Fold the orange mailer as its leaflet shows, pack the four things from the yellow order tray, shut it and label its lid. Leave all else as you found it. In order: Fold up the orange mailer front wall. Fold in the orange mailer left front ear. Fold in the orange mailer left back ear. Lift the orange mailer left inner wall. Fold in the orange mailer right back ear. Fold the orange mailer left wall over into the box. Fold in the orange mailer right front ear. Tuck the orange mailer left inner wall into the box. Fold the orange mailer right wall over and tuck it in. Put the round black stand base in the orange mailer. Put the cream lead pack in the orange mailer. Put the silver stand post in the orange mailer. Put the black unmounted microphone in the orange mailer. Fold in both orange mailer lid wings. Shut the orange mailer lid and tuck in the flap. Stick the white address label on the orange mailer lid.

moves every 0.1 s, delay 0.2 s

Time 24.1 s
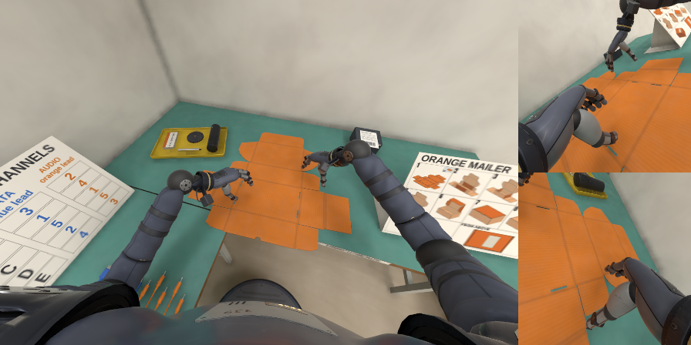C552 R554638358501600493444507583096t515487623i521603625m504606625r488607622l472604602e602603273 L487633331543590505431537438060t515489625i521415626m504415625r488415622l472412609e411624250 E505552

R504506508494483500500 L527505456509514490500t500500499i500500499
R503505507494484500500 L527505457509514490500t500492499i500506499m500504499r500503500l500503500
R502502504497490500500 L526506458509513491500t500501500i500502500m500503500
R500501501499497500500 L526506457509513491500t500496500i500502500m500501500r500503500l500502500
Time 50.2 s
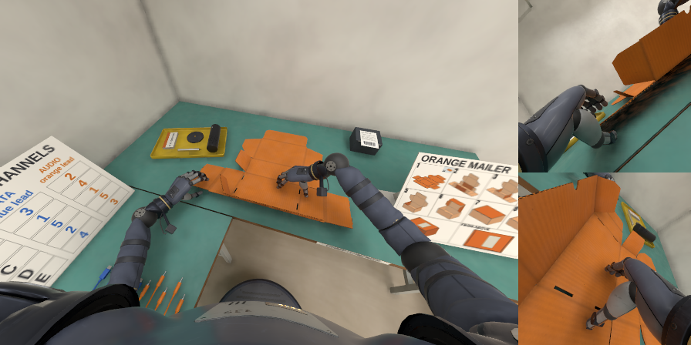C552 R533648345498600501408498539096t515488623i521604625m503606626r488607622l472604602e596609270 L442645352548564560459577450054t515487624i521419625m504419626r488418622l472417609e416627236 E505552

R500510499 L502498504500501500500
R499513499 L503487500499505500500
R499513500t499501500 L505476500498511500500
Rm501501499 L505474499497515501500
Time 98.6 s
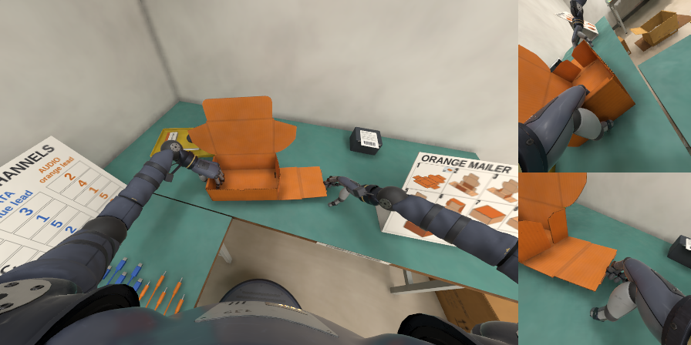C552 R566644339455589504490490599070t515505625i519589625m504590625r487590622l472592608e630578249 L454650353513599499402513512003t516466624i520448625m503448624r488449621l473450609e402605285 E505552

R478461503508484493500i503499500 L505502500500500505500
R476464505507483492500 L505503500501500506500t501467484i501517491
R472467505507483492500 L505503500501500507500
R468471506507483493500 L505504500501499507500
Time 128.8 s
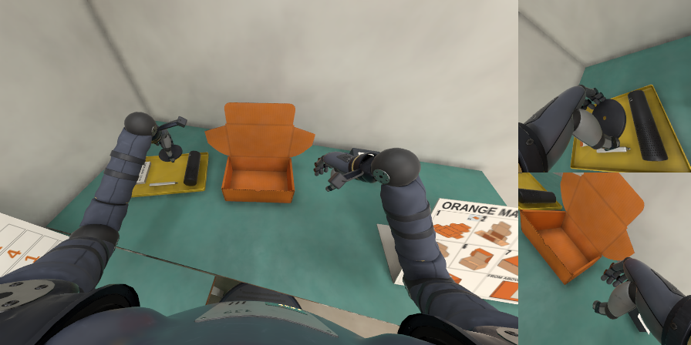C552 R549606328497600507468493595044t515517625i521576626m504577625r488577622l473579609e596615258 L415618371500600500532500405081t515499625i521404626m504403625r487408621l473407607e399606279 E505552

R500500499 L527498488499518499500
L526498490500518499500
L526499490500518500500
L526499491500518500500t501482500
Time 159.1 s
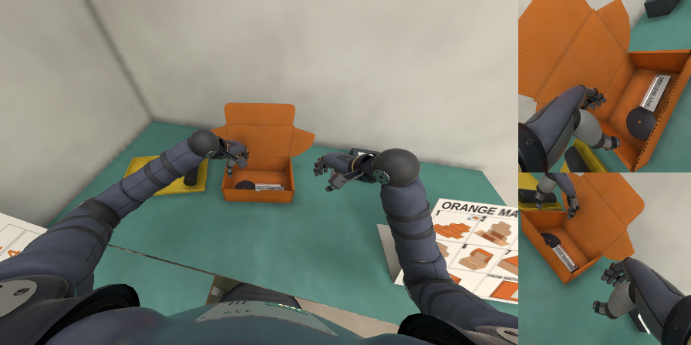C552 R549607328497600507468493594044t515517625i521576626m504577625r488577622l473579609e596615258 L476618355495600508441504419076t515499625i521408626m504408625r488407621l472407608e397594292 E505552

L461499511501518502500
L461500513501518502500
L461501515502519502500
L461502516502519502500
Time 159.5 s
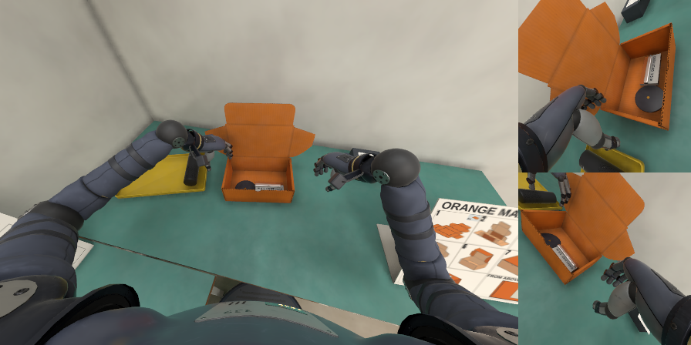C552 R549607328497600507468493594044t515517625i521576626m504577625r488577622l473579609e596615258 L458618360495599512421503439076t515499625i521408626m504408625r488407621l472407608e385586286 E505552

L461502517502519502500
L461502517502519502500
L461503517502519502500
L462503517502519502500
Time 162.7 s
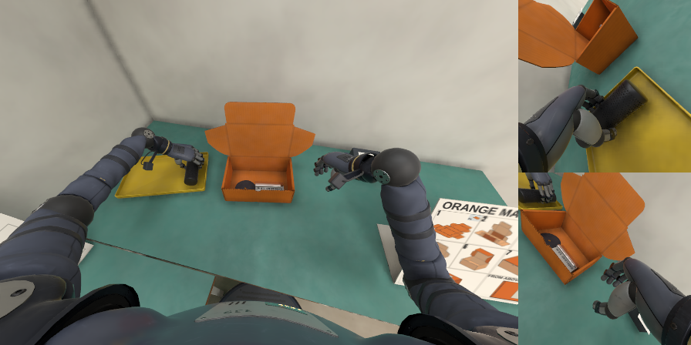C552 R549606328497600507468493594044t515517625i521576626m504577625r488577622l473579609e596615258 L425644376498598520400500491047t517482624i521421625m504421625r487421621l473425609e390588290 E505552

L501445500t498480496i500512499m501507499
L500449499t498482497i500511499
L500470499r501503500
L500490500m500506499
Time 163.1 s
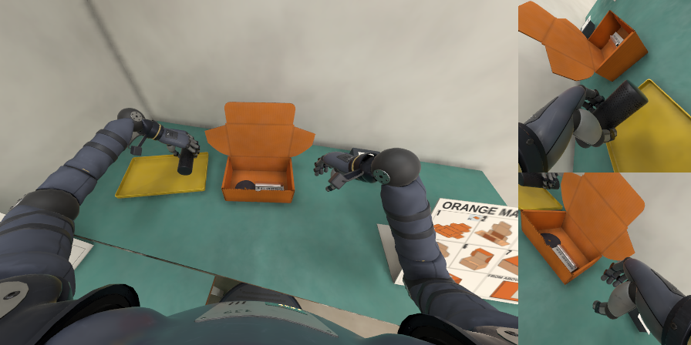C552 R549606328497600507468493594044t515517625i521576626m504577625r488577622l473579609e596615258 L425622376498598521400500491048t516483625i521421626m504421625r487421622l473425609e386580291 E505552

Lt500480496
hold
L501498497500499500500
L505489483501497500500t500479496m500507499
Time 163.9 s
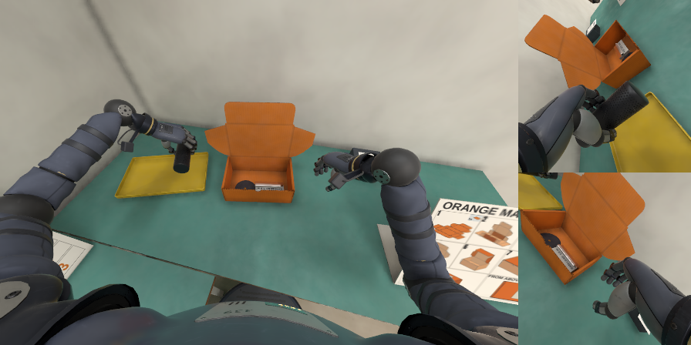C551 R549606328497600507468493594044t515517625i521576626m504577625r488577622l473579609e596615259 L429614366496598522402501481048t515484624i521421625m504421626r488421622l473425609e378577282 E505552

L531499492502483498500
L531499492502483498500
L530498492502482498500t500477495i500512498
L530499492502482498500
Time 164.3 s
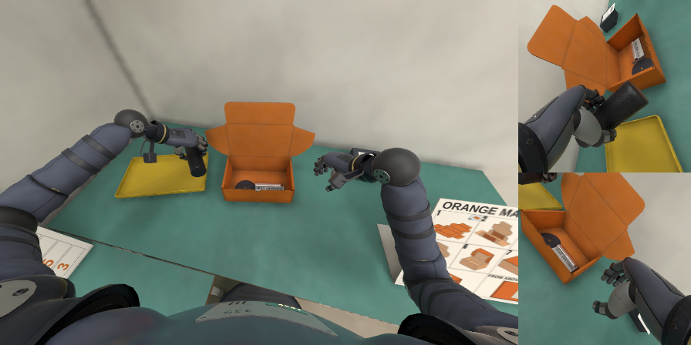C552 R549606328497600507468493594044t515517625i521576626m504577625r488577622l473579609e596615258 L442614362493597523410504456048t515484624i521422625m504421625r488421621l473425609e376578279 E505552

L531500492502483498500t500476495
L531500493502483498500
L531499494502483498500
L531499495503482498500
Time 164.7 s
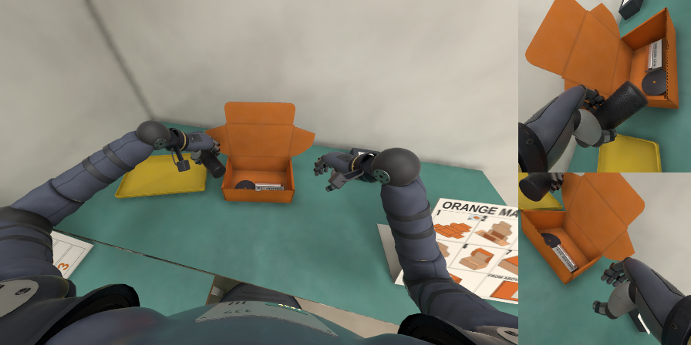C552 R549606328497600507468493594044t515517625i521576626m504577625r488577622l473579609e596615258 L455614358490597524425508434047t515484624i521422625m504421625r488421621l473425609e381584282 E505552

L531500496503482498500
L531501497502483498500
L531501498502483498500
L530500499503483498500
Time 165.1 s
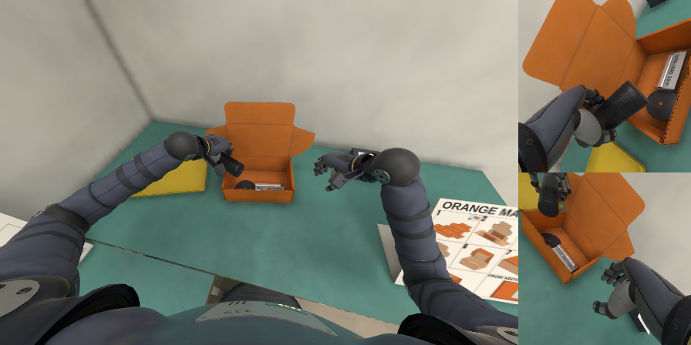C552 R549606328498600507468493594044t515517625i521576626m504577625r488577622l473579609e596615259 L469614357487596524445513417047t515484624i521422625m504421625r488421621l473425609e393593289 E505552

L530501500503483499500
L531502502502483499500
L532503503502483498500
L531503503502483498500
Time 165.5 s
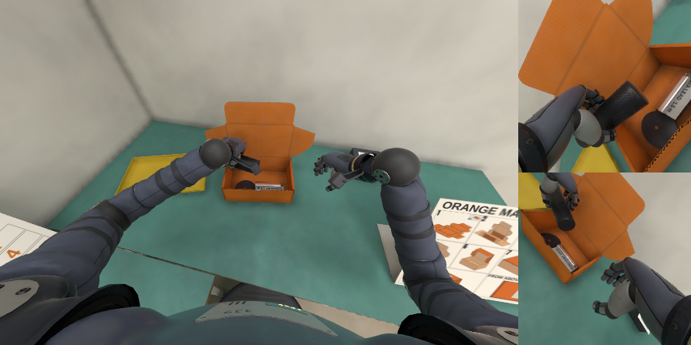C552 R549606328498600507468493594044t515517625i521576626m504577625r488577622l473579609e596615259 L482615357483596523469517406047t515484624i521422625m504421625r488421621l473425609e411601296 E505552

L528506503502484499500
L517524503502490500500
L506544504
L500553510e497511487
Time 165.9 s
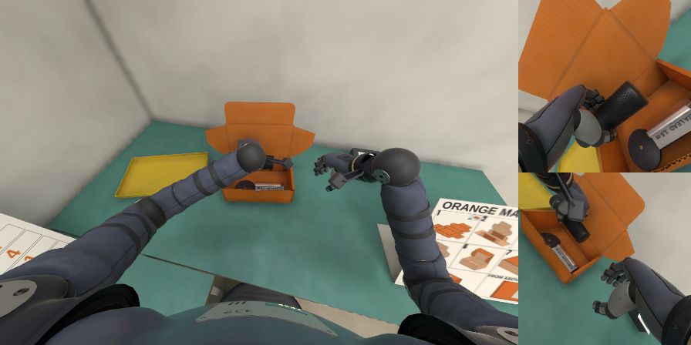C552 R549606328497600507468493594044t515517625i521576626m504577625r488577622l473579609e595615258 L493621358480596521491520402047t515484624i521422625m504421625r488421621l473425609e428606298 E505552

L499550514e498508490
L499538510e500506492
L500523503e499505494
L500509500e499502497
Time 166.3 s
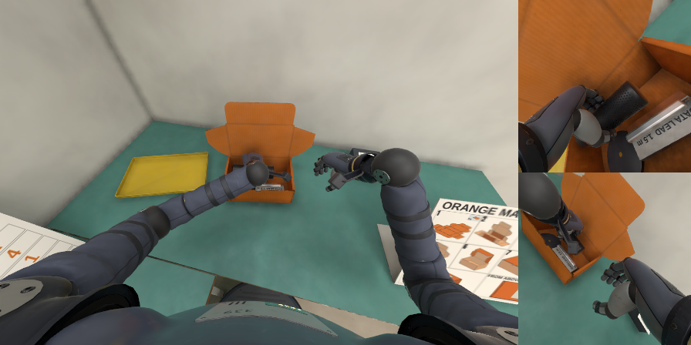C552 R549606328497600507468493594044t515517625i521576626m504577625r488577622l473579609e596615258 L494642363480596521491520402047t515484624i521422625m504421625r488421621l473425609e428610293 E505552

L499503500e499501499
L499500500e499500500
hold
L500500500t501482497i499509499m500505499r500502500
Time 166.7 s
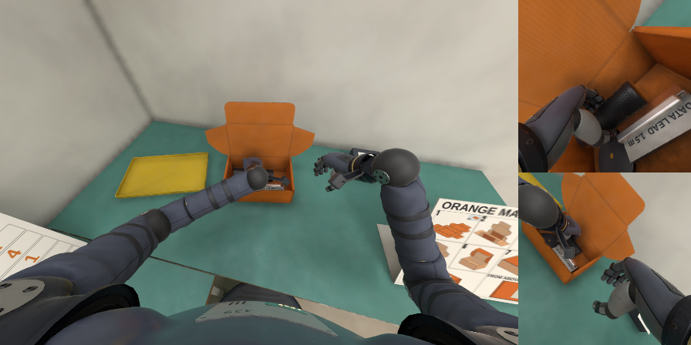C552 R549606328497600507468493594044t515517625i521576626m504577625r488577622l473579609e596615258 L494644363480596522491520403047t515484624i521422625m504421625r488421621l473425609e428611293 E505552

Lt500494500i500503500m500502500r500501500
Lt500501500i500499500m500499500r500499500l500499500
Lt499502500i500498500m500498500r500498500l500497500
Lt500503500i500497500m500496500r500496500l500496500
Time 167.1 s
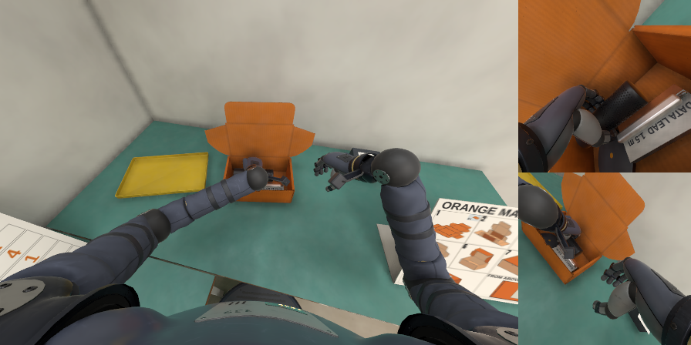C552 R549606328497600507468493594044t515517625i521576626m504577625r488577622l473579609e596615258 L494645363480596522491520403050t516485625i521421625m504421626r488421622l473425609e428611293 E505552

Lt500503500i500496500m500495500r500495500l500495500
Lt500507500i500493500m500492500r500494500l500489500
Lt500505500i500495500m500491500r500496500l500491500
Lm500492499
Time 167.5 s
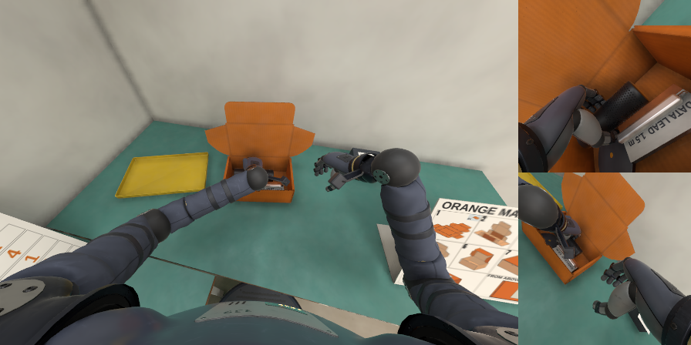C552 R549606328497600507468493594044t515517625i521576626m504577625r488577622l473579609e596615258 L494644363480596522491520403059t515489625i521415625m504417626r488416622l473417610e428611293 E505552

hold
R500499502500500501500t500506500i500495500m500496500r500496500l500497500 L500496500i500501500m500494499
R500494509499502506500t500507500i500494500m500495500r500495500l500496500 L500478498
R500489516497504511500i500494500m500495500r500495500l500496500 L500460495
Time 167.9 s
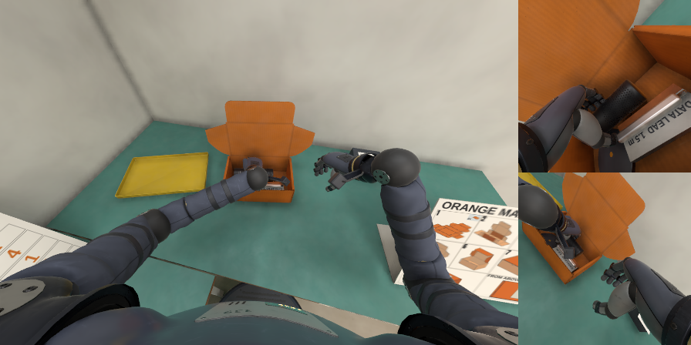C552 R549606328497600507468493594043t515518625i521576626m504576625r488577622l473579609e596615259 L494644363480596522491520403066t515493625i521412625m504413625r488414622l473412609e428611293 E505552

R500487520497505513500t500501500i500498500m500500501r500496500l500495500 L500453490i500502500e499489511
R500487520497505514500t500505499i500496499m500499500r500497500 L501452487499500499500t500497500i500504500m500503500r500504500l500504500e500489512
R500487520497505514500t500501500i500499500m500497500l500498500 L508454491499504496500t500496500i500505500m500505501r500505500l500505500e503489513
R499486520497506514500t500504499i500497499m500498499 L517455496498509494500i500505500m500505501r500505500e507488514
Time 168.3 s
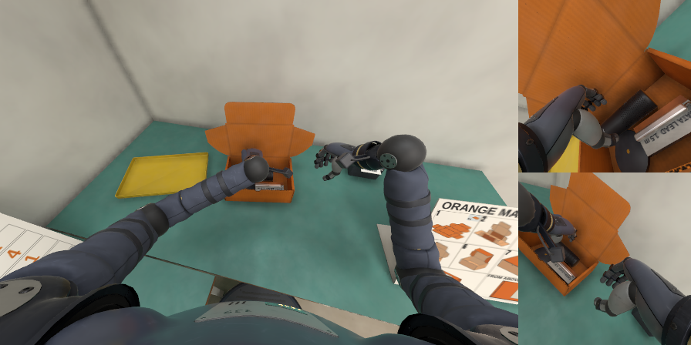C552 R548601336478598503476492597032t515524624i521570626m504572626r488571622l473573609e592615264 L494625359481596522491520403066t515492625i521415625m504409625r488414622l473413609e427607297 E505552

R499487520497506514500t500498500i500501500m500498500 L521456499498510493500t500496500i500505500m500505500r500505500l499504500e510486515
R500488520497505514500 L522456500498510492500t499496500i500505500m500505500r500505500l499504500
R500487520497505513500 L521455500499510492500i500505500m500505500r500505500l500504500
R499487519497505513500 L519454500499509492500t500496500i500505500m500505500r500505500l500504500
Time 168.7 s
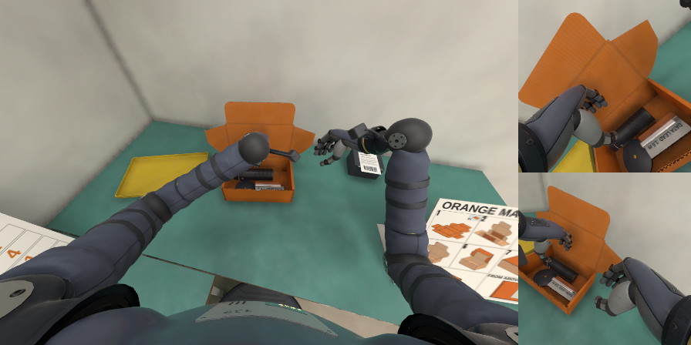C552 R547595345458591501486493599029t515525624i521569625m504570625r488570621l473572609e587614271 L502605358495598521480520404054t515487625i521421625m504415625r488421622l472419609e431601303 E505552

R499487519498506514500 L513454502499507494500t500496500i500505500m500505500r500505500l500504500e507474519
R499488519498506514500 L508453504499505496500t500496500i500505500m500505500r500505500l500504500e501463524
R499488520497505514500 L504451504t500496500i500505500m500505500r500505500l500504500e498456524
R499488520497505513500 L501451506t500495500i500505500m500505500r500505500l500505500e502456521
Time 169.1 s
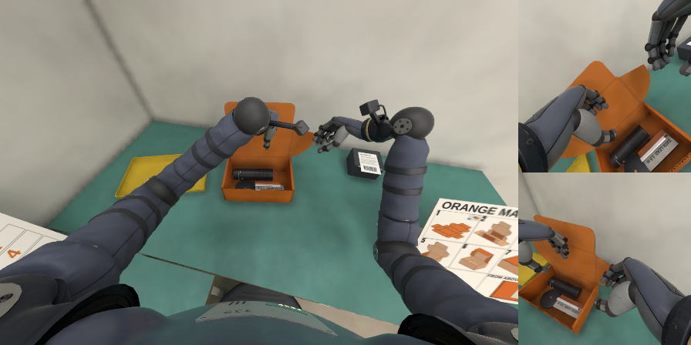C552 R546589354440580501495495600030t515524624i521569625m504569625r488570621l473572609e582612276 L509585359506598520471521407044t515483625i521427625m504422625r488427622l472424609e435589312 E505552

R500488524497505513500 L500454513498500500500t500495500i500505500m500505500r500505500l500505500e502454518
R499490529497505512500e496491514 L502460521496500501500t500495500i500505500m500505500r500505500l500505500e502451516
R499494535499504508500e504485515 L502474534493500502500t500495500i500505500m500505500r500505500l500505500e504454512
R498500538500502504500 L502488545491500503500t500495500i500505500m500505500r500505500l500505500e507459508
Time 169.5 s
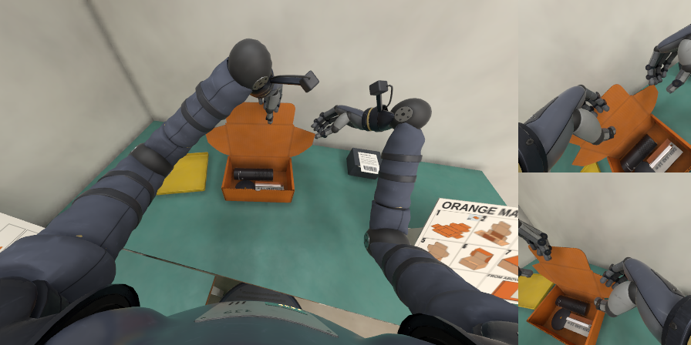C551 R545583365425567502503500600030t515524624i521569625m504569625r488570621l473572609e578609283 L510565364505598517470517406032t515478625i521433625m504428625r488434622l473430609e435569320 E505552

R488511529e495492510 L502497550490500503500t500494500i500505500m500505500r500505500l500505500e515466506
R478519516e498501500 L501501548490500502500t500494500i500505500m500505500r500505500l500505500e524473503
R482515506e501503496 L500501529494500501500t500494500i500506500m500505500r500505500l500506500
L500500509t500494500i500506500m500505500r500505500l500506500
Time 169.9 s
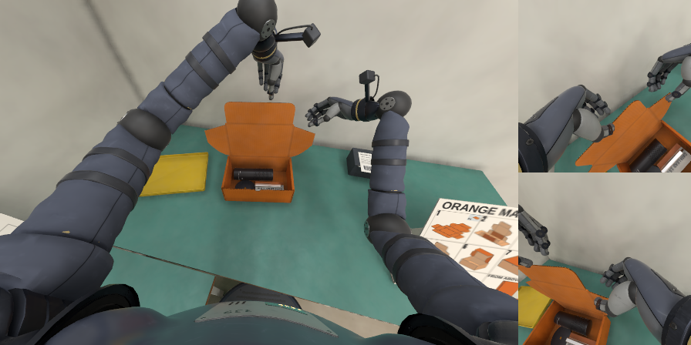C552 R540587377423564503504500600030t515524624i521569625m504569625r488570621l473572609e578605286 L511562384500600501469501405019t515471625i521440626m504434625r488440622l473436609e443553322 E505552

Lt500494500i500506500m500505500r500505500l500506500
Lt500494500i500506500m500505500r500505500l500506500
Lt500494500m500505500r500505500l500505500
L500501501t500494500m500505500r500503500
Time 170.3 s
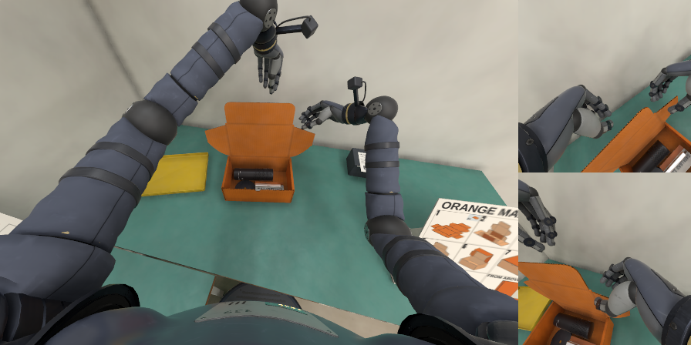C551 R539589377423564504504500600030t515524624i521569625m504569625r488570621l473572609e578606286 L511562386500600500469500405006t515464625i521446626m504440626r488446622l472444609e444552323 E505552

R495505500t500501500m500499500r500497500l500497500 L500504500t500495500m500506500
R484513500t501509498i500496499m500497499 L500510499t500496499m500506499
R475520500t500501500i500499500m500499500e497507494 L500516499t500494498i500504498m500501499
R472522501t500510498i500495499m500497499e498507494 L499518499t500491497i500506498m500500499
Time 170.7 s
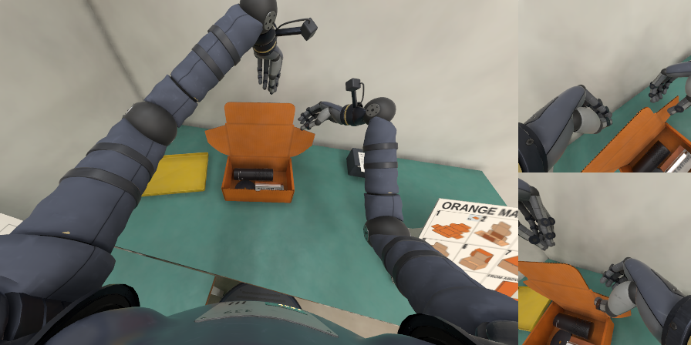C552 R535591377423564504504500600027t515526624i521568625m504568625r488568621l473570609e576607285 L511564386500600500470500405000t515459625i521448626m504447625r488449622l473447609e443553323 E505552

R479518501t499498501i500500501m500498500r500498500l500498500e495506495 L499518499t500494498i500504498
R489509500t499501501i500497500m500496500r500495500l500495500 L500517499
Rt500500502i500497501m500496501l500495500 L500514492
R500502499i500496500m500496500r500495500l500495500 L499508477501500500500i499504499
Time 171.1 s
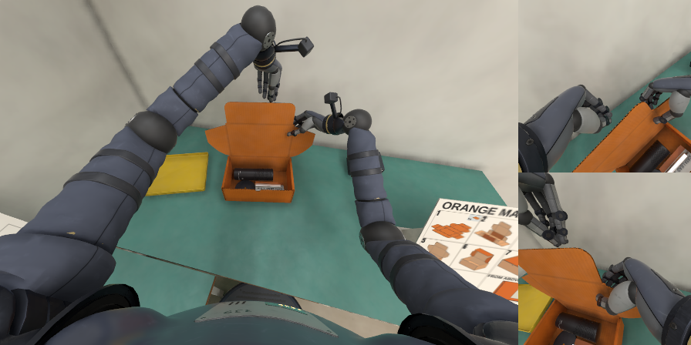C552 R527599378423564504504500600021t515529624i521566625m504565625r488565622l472567609e575609283 L511572386500600500470500405000t515457624i522448626m504447625r488449622l473447609e442558322 E505552

R500502499t500504500i500496500m500495500r500495500l500495500 L498504466503500500500
Rt500501500i500495500m500495500r500495500l500495500 L498507463504500499500
Rt500503499i500495500m500495500r500495500l500494500 L499514466505500498500
R500501502i500495500m500495500r500495500l500494500 L499523471507500498500
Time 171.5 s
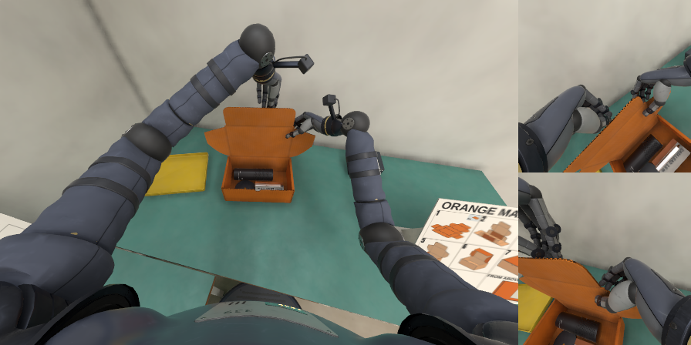C551 R527599378423564503504500600019t515526626i521561625m504559625r488558622l472561609e575610283 L510575374501600504470505405000t514456624i521447626m504447625r488449622l473447609e435565321 E505552

Ri500494500m500495500r500495500l500494500 L498530477509500497500t501498499
Rt501510498i500495500m500495500r500495500 L498535484512500497500t502489495i499511496m500504499
Ri500494500m500496500r500497500 L499538491513500496500t504478488i498518492m501507497
Rt502521495i500495497m500498498r500497500l500498500 L499538498514500496500t505471482i498522489m501510495e481527484
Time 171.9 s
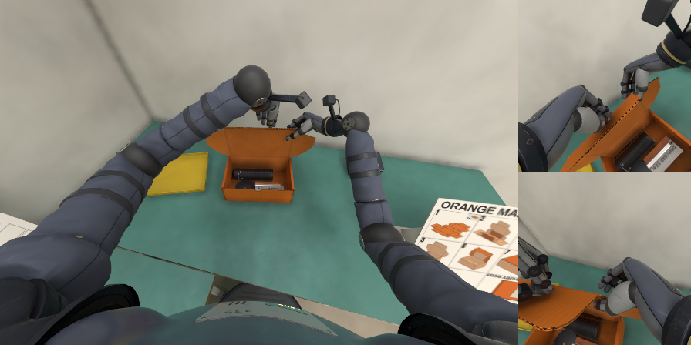C551 R527599378423564503504500600016t515522626i521554626m504553625r488552622l472554609e575610283 L510585364506598520471521407000t514453622i521446627m504446625r488449622l473447609e427577317 E505552

Rt503533490i499489494m500496497 L500525498509500498500t505475485i500519491m501508496
Rt504540483i499486491m501494495 L500503492500500500500t504488493i503512495m500503498r500497500l500498500
Rt504530485i499486492r501495497 L499483490494500502500t502509500i502494501m499496500r500493500l500495500
Rt504529486i499482491m501492496r501493497l500498500 L496475492492500503500t501517502i503489502m499493501r500492500
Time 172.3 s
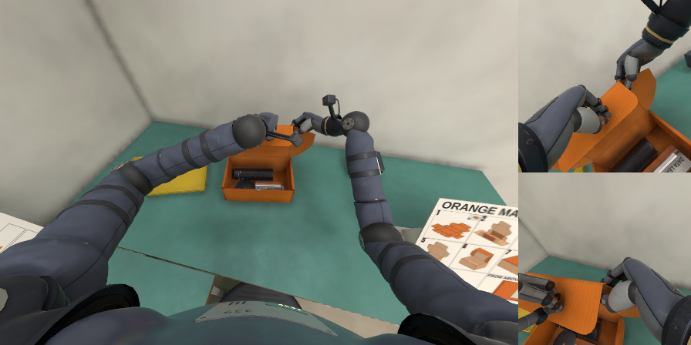C552 R527599378423564504504500600000t516538623i520550624m504551624r487551622l472552609e575610283 L510592361510594532472533410000t513451621i520447626m504447625r488449622l473447609e422583312 E505552

Rt504528486m500491496 L490473499492500502500t500518502i502487502m499492501r500492500l499492500
Rr501494497 L482472508493500502500t499515503i500493500m500494501l500494500
Rr501494497 L477471514495499502500t500509501i499496498m500494500r500494500l500493500
L477470515495499501500t500504501i499499499l500495500
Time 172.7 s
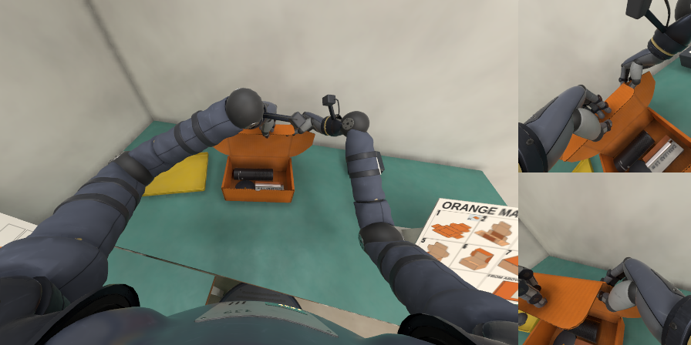C552 R526599378423564504504499600000t516538623i522550624m504550624r487549622l472550610e575610283 L505581360507598521471522407017t514469623i523435628m503439625r488439622l472438609e422576315 E505552

L476471515495500501500t501503500i499497499m500495500r500495500l500494500
L475475515496500500500e487481501
L472484514496500498500t501503500i500496499m500496500r500495500l500495500
L467497514496500494500i500497500
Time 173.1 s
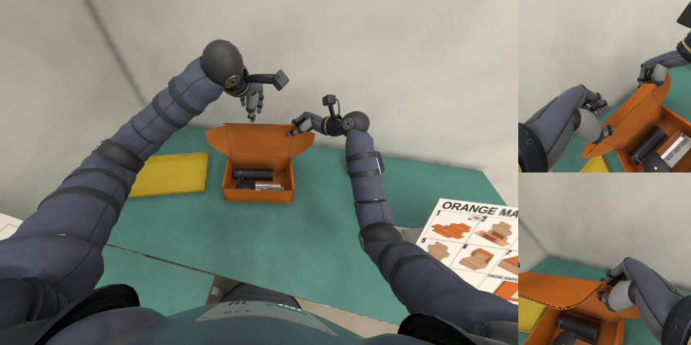C552 R526599378423564504504499600000t516538623i522550624m504550624r487549622l472550610e575610283 L494569367505599514471515405026t514474624i521433626m503433625r488433622l473432609e418568317 E505552

L463508514496500491500t500504500i500496500m500496500r500495500l500495500
L462511515496500490500t500503501m501497500
L462511514497501490500t500505501i500496500m501495500r500496500l500495500
L463511514497501490500r500497500
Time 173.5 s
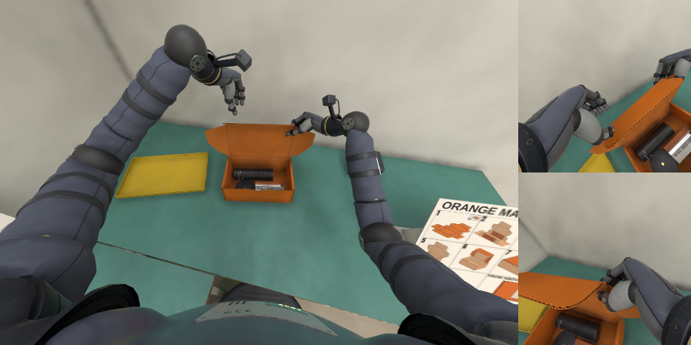C552 R527599378423564504504499600000t516538623i522550624m504550624r487549622l472550610e575610283 L479571373517598508473512405034t515477624i521429626m504429625r488428622l473426609e407571311 E505552

L463511514496501490500t500504500i500496500m500495500r500495500l500495500
L463512514496501490500
L463512514497500490500t500505500i500495500m500496500r500495500l500495500
L463511514497500490500
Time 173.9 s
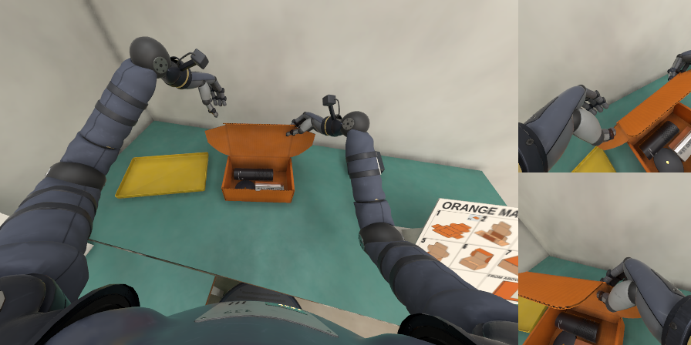C552 R527599378423564504504499600000t516538623i522550624m504550624r487549622l472550610e575610283 L463576379532595502473511404043t514482625i521424626m504423625r488423622l473421610e397576303 E505552

L467517515498501490500t501505500i500496500m500496500r500496500l500496500
L476530517501502491500
L483540518503503491500t500504500i500496500m500496500r500496500l500497500
L486543519504503491500
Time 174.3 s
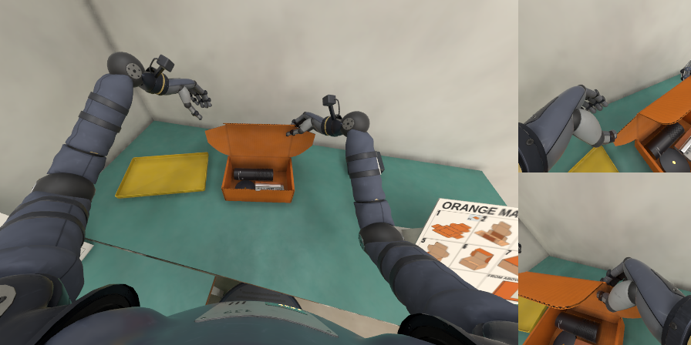C552 R527599378423564504504499600000t516538623i522550624m504550624r487549622l472550610e575610283 L450584387545589499473513405053t515487625i521420626m504419625r488419622l473416610e393580298 E505552

L490541517504503492500t500504500i500496500m500496500r500496500l500497500
L499537513503502493500
L510530507503501496500t500504500i499496500m500496500r500496500
Rt502529486i497482491r502493497 L522524501m500497500l500498500
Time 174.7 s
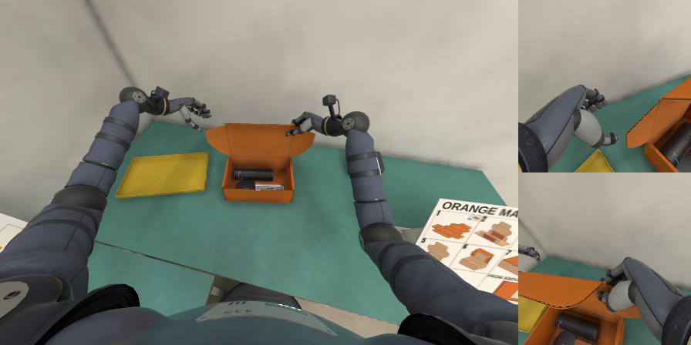C552 R527599378423564504504499600000t516538623i522550624m504550624r487549622l472550610e575610283 L446602394556583501471521407061t515491625i522416626m504415625r487415622l473413609e398589296 E505552

L523517494499499498500l500497499
L512510485496496493500i500499500
L503504477496495492500e485510478
L502499470t500501500
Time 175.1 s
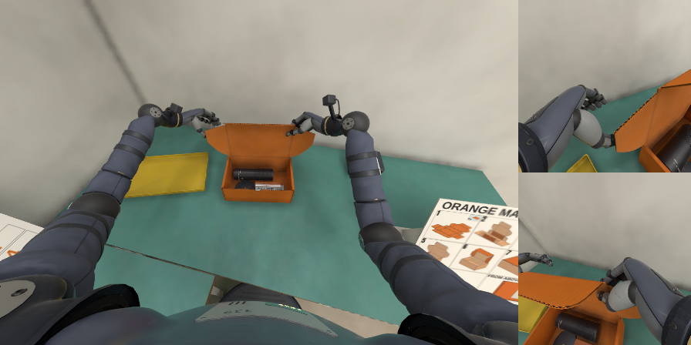C552 R526599378423564504504499600000t516538623i521549624m504550624r488549622l472550610e575610283 L454610392561579501474521406066t515493625i521413626m504412625r487412622l473410609e400595293 E505552

L507497467
L515496469500500499500
L522496473t502503500
L528496479t503504500
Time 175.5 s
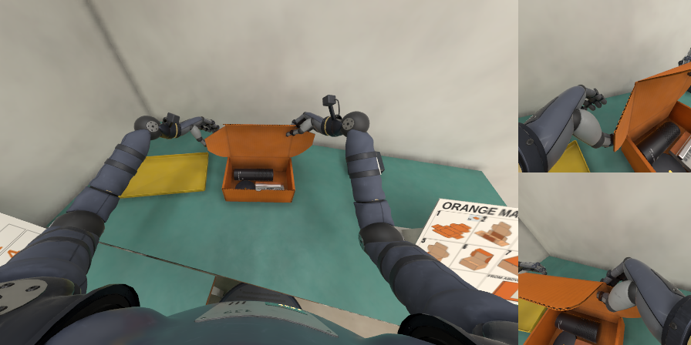C552 R527599378423564504504499600000t516537623i521549624m504550624r488549622l472550610e575610283 L457609379564577502477521405065t513492625i521412626m504412625r487412622l473409609e392598283 E505552

L532496485t504504500
L535495492t505504499
L519495497498500501500t503499500m500501500l500501500
L485494499496500502500t502493500i500502500m500502500
